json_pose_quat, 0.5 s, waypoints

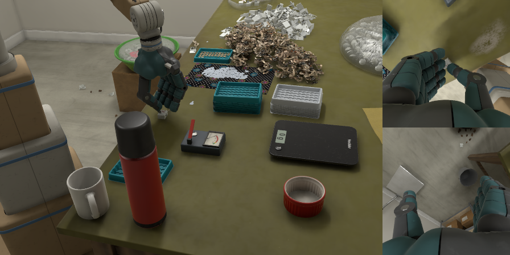R 662 -241 967, 0 0 -100, 0 100 0, 156, tips 0 -96 181, 43 93 184, 14 93 184, -14 93 184, -43 93 184. L 275 414 800, 0 4 -100, 17 -99 -4, 3, tips 0 16 180, 43 -13 183, 14 -13 183, -14 -13 183, -43 -13 183. Camera 1270 36 1413, -75 35 -56, 47 88 -7
{"right": {"position": [0.662, -0.241, 0.967], "rotation": [0.001, 0.000, -1.000, 0.001], "gripper": 0.156, "thumb": [0.000, -0.096, 0.181], "index": [0.043, 0.093, 0.184], "middle": [0.014, 0.093, 0.184], "ring": [-0.014, 0.093, 0.184], "little": [-0.043, 0.093, 0.184]}, "left": {"position": [0.275, 0.414, 0.800], "rotation": [0.018, -0.996, -0.085, -0.001], "gripper": 0.003, "thumb": [0.000, 0.016, 0.180], "index": [0.043, -0.013, 0.183], "middle": [0.014, -0.013, 0.183], "ring": [-0.014, -0.013, 0.183], "little": [-0.043, -0.013, 0.183]}}

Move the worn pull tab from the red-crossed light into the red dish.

{"left": {"position": [0.274, 0.408, 0.796], "rotation": [0.017, -0.999, -0.050, 0.000], "gripper": 0.004, "thumb": [0.000, 0.017, 0.180]}}
